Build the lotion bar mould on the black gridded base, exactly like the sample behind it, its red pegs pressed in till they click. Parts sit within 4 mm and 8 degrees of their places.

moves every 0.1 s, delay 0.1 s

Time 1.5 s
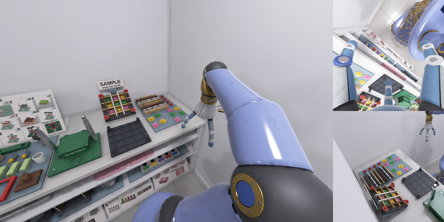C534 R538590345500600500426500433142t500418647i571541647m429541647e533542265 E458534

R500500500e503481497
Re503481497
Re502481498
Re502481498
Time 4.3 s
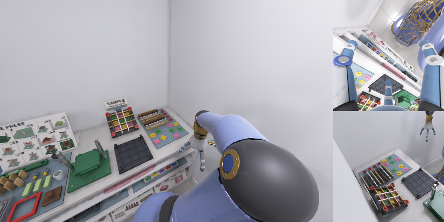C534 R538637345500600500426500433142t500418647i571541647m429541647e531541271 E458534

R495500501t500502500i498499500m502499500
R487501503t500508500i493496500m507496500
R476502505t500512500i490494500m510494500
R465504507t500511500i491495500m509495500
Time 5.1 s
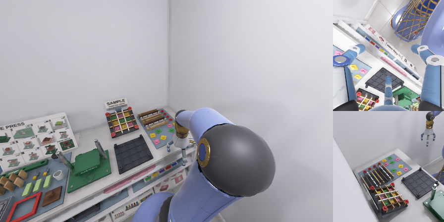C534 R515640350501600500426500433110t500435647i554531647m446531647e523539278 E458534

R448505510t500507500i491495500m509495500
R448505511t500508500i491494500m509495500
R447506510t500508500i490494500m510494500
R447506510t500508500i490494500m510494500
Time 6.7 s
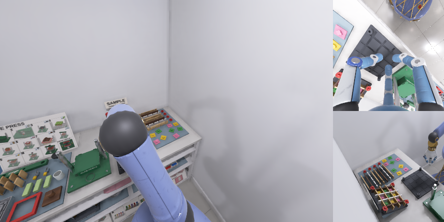C534 R450647361500600500426500433021t500478644i515509643m486509643e477545296 E458534

hold
B504495497
B511486491
B519476485
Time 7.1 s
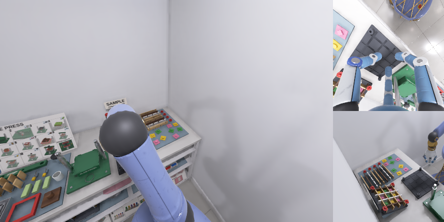C534 R450647362500600500426500433036t500474647i523513647m478513646e477545296 E458534

B526468480
B532461476
B535455472
B538451470
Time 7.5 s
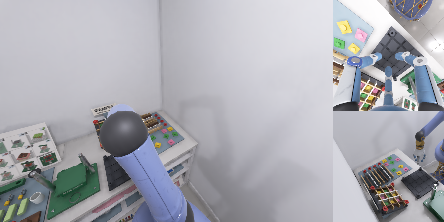C534 R450647361500600500426500433036t500474647i523513647m477513646e477545292 E458534

B539450470
B538451470
B535455472
B532461476
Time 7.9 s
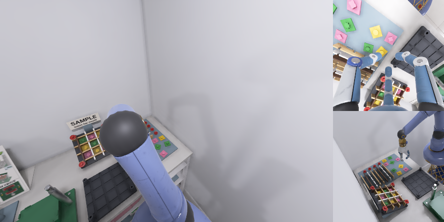C534 R450647361500600500426500433036t500474647i523513647m477513646e476545292 E458534

B526468480
B519476485
B511486492
hold
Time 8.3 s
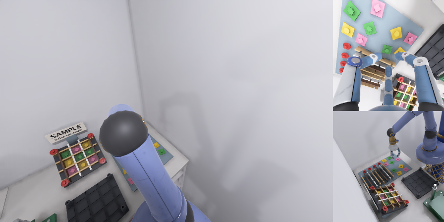C534 R450647361500600500426500433036t500474647i523513647m477513646e476545294 E458534

hold
hold
hold
hold
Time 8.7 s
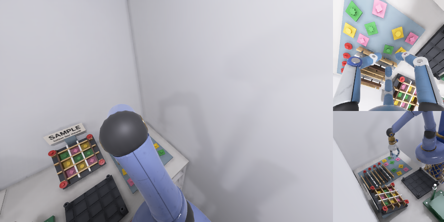C534 R450647361500600500426500433036t500474647i523513647m477513646e477545296 E458534

hold
E505503
E525513
E557530
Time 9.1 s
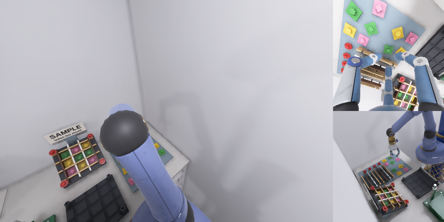C535 R452647362500600500425500434036t500474647i523513647m477513646e478544296 E459535

E590547
E613559
E621563
E611558
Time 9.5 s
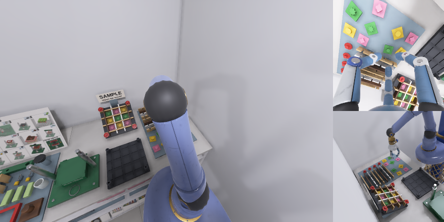C544 R494644371500600500408500460036t500474647i523513647m477513646e499541301 E477544

E585544
hold
hold
hold
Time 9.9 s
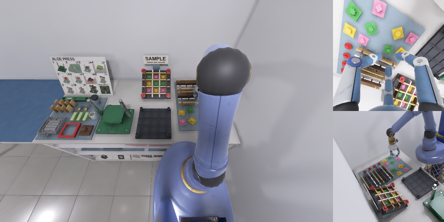C556 R550640364500600500400500500036t500474647i523513647m477513646e526538298 E500556

hold
hold
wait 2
R499505497
R498513494
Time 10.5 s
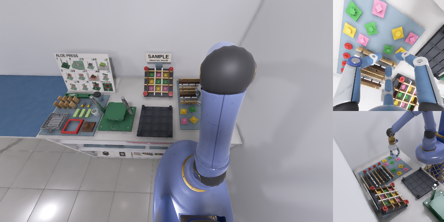C557 R553641363500600500400500502036t500474647i523513647m477513646e528538297 E501557

R496524489500501500500
R495534484500502500500
R494541480500502500500
R493544479500503500500
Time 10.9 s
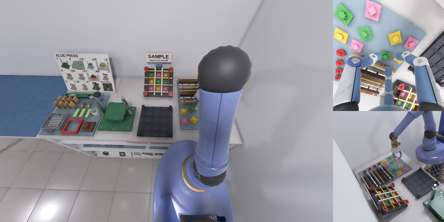C557 R551653358500600500400500504036t500474647i523513647m477513646e527538299 E501557

R494540482
R496533486501501500500e496509515
R498523492e497507512
R499514496
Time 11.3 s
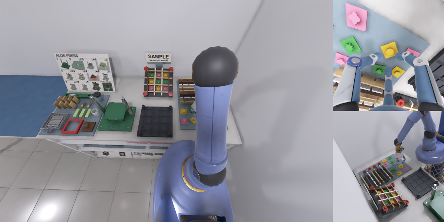C557 R549669350500600500400500507036t500474647i523513647m477513646e526542305 E501557

hold
R500501500
hold
hold
hold
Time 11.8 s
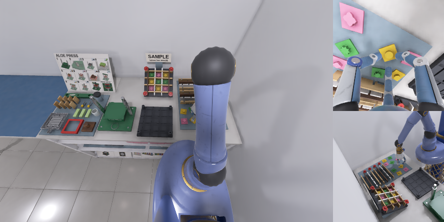C557 R549672350500600500400500507036t500474647i523513647m477513646e526543308 E501557

hold
R500500500
R500502500
R500504499
R500505499
R501506500
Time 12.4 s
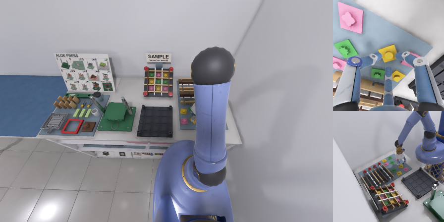C557 R548673350500600500400500507036t500474647i523513647m477513646e526544308 E501557

R501506500
R500505500
R500505500
R500505500
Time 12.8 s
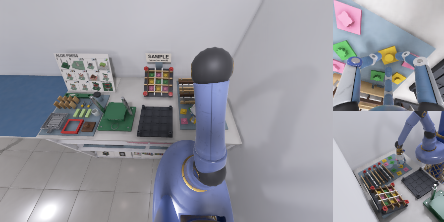C557 R549675350500600500400500507036t500474647i523513647m477513646e526545310 E501557

R500505500
R500504500
R500503500
R500502500
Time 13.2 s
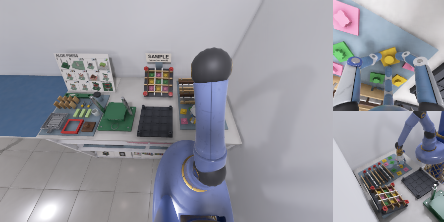C557 R549678350500600500400500507036t500474647i523513647m477513646e527546312 E501557

R500502499
R500502500
R500502500
R500502500
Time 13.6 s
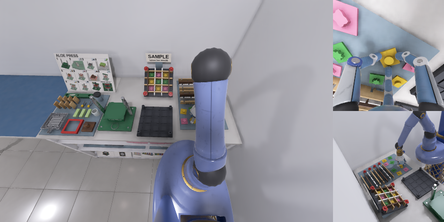C557 R549679350500600500400500507036t500474647i523513647m477513646e527547313 E501557

R500502500
R501500500
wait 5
Rt500505500i495497500m504498500
hold
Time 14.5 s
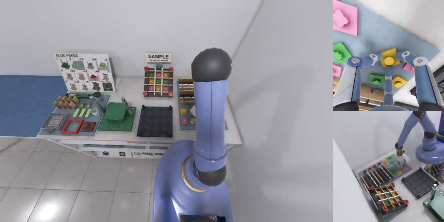C557 R549679350500600500400500507037t500474647i523513647m477513646e527547313 E501557

Rt500505500i499500500m504498500
Rt500505500m504498500
Rt500505500m504497500
Rt500505500m504497500
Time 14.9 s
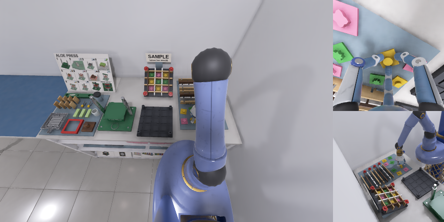C557 R549679350500600500400500507028t500479647i520512647m481511647e527547313 E501557

R500500500t500501499i497498499m502499499
Rt500504498i493495497m506496497
Rt500505497i492495497
Rt500504499i496498499m504496498
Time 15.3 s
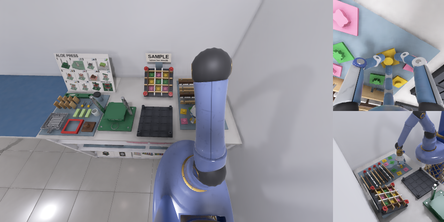C557 R549679350500600500400500507025t500482647i520512647m483511647e527547313 E501557

Rt500503499i499500500m502496499
hold
Rm503496498
hold
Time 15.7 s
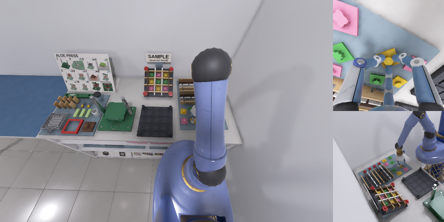C557 R549679350500600500400500507021t500483647i516509645m484511647e527547313 E501557

hold
hold
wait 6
R499494500
R497487499
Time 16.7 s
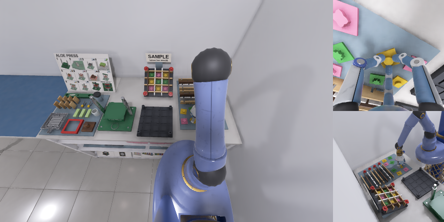C557 R549679350500600500400500507021t500483647i516509645m484510646e527547313 E501557

R487481497
R475479495499498500500i500499500m502495499
R461485492499492500500
R452493490500486500500t500504498i499498499m503495498
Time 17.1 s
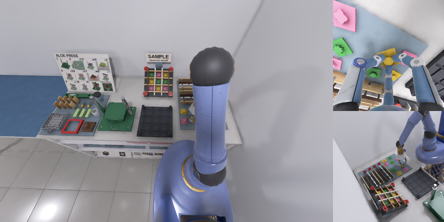C557 R543671348500600500400500505021t500483647i516509645m484510646e524542306 E501557

R448497489500481500500i498499500m505496498
R447499489500478500500t500504499i499500500m504496498e483498485
R447500489499477500500e482499488
R448500488499476501500e484500490
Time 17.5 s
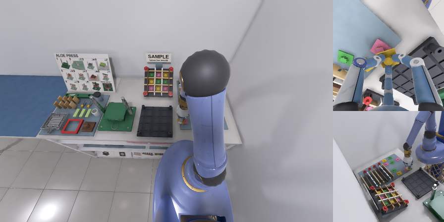C557 R521669344501600501402501479020t500483646i516509645m483510647e517540297 E501557

R448500488500477501500
R448500489500479501500t500504498i498499499m505495497
R448501489500484501500i499499499
R451502490500489501500i498499499
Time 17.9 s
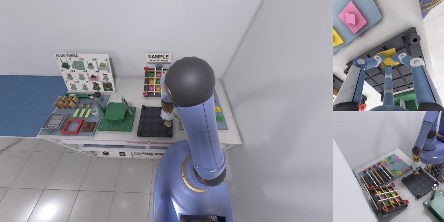C557 R499670338501600500415501447020t500483647i515509645m483510647e509541293 E501557

R459505491500494501500
R469509493t500505498i497499499m506495497
R482510497
R492510498
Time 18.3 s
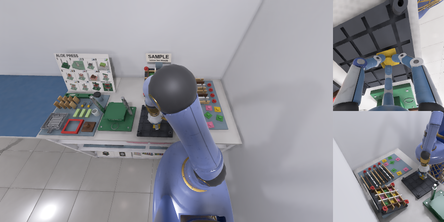C557 R481672334500600500421501438020t500483647i515508645m483510646e501543292 E501557

hold
hold
hold
hold
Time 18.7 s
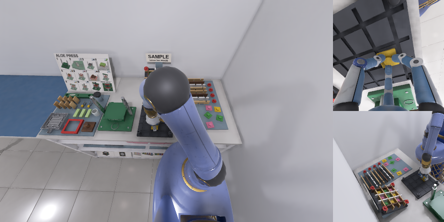C557 R479675334500600500421500438020t500483647i515509645m483510646e500545293 E501557

hold
R500500500
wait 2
R502501498500498500500
R504503496500496500500
R503503497
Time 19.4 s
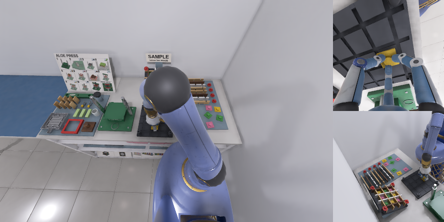C557 R479675333500600500422500437020t500483647i515509645m483510646e500545293 E501557

R501502499
R500502500
hold
hold
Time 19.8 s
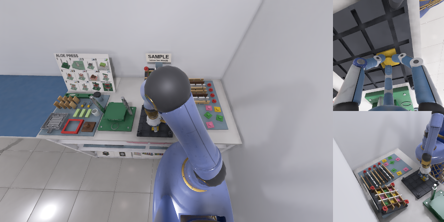C557 R480676333500600500423500436020t500483647i515509645m483510646e500545294 E501557

Ri498498499m506496497
hold
hold
hold
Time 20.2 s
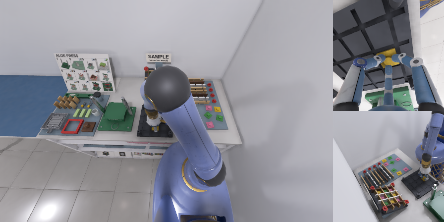C557 R479676333500600500423500436020t500483647i515508645m484510646e500545294 E501557

hold
R501499499
hold
R500499500500501500500
hold
